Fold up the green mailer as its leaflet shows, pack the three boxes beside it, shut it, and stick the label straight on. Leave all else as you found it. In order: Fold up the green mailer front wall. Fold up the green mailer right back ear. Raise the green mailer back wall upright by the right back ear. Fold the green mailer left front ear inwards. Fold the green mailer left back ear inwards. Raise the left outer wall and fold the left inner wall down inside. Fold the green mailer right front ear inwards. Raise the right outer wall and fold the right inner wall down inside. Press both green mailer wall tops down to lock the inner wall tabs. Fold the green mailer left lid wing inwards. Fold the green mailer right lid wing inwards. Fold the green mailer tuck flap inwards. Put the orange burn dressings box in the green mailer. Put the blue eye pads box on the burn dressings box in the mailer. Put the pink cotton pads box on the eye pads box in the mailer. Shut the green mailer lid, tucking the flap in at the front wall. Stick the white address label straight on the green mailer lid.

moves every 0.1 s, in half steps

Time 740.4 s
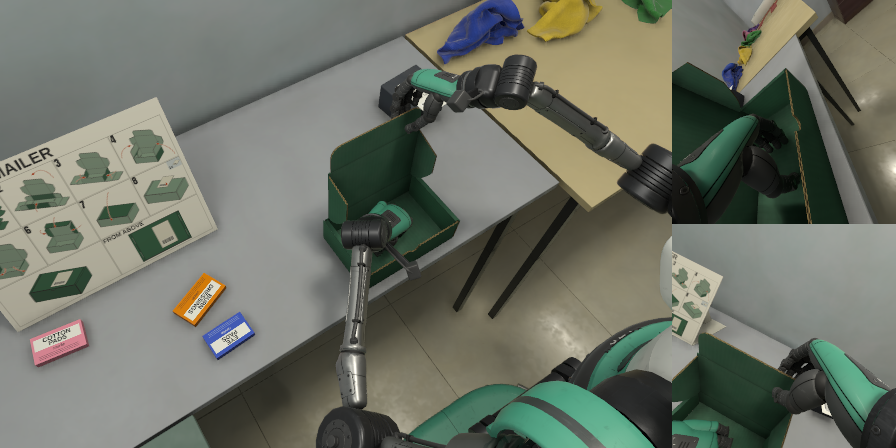C558 R535679421465594496441481578018t515530624i521564626m504563625r487564622l473566610e641680390 L533740393493599514433506426046t515484624i521422625m504422625r488422621l473420610e512699287

hold
Lt503499501
R497502505
hold
Rt500504500i500495500m500496500r500495500l500495500
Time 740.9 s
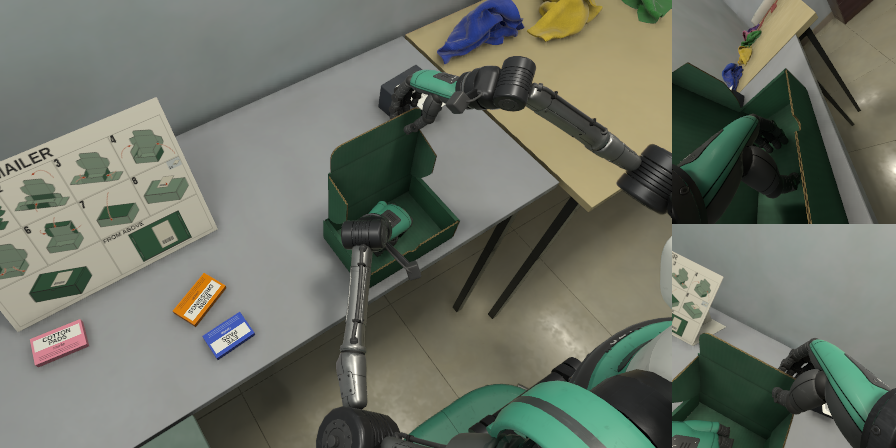C558 R535679421465593496441480578018t515530624i521564626m504563625r487564622l473566610e641680390 L533740393493599514433506426047t515484624i521422625m504422625r488422621l473420610e512699287

Rt500505500i500494500
Ri500494500m500496500r500494500l500494500
Rt500504500i500494500m500496500r500494500l500494500
Rt500504500i500494499m500496500r500494500l500494500
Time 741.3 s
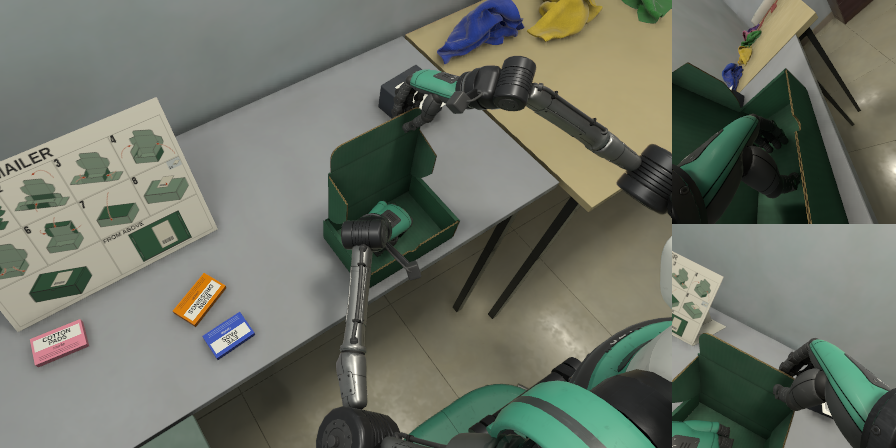C558 R535679421465593496441480578007t515535624i521557626m504558625r487557622l473559610e641680390 L533740393493599514433506426047t515484624i521422625m504422625r488422621l473420610e512699287

Rt500504500i500494499m500495500r500494500l500494499
Rt500504500m500495500
Rt500499500i500499500m500495500 Lt503498501
Rt501507497i500496498m500500499r500497500l500497500
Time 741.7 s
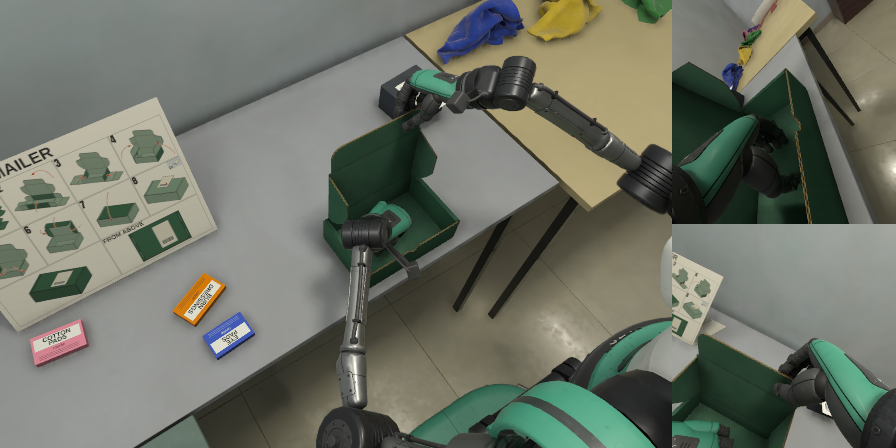C558 R535679421465593496441480578001t515537625i521554626m504552625r487551622l473553609e641680390 L533740393493599514433506426047t515484624i521422625m504422625r488422621l473420610e512699287

Rt502517493i499491496m500499498
Rt503526489i499487494m500496497
Ri499486494r501495498
Rt502523490
hold
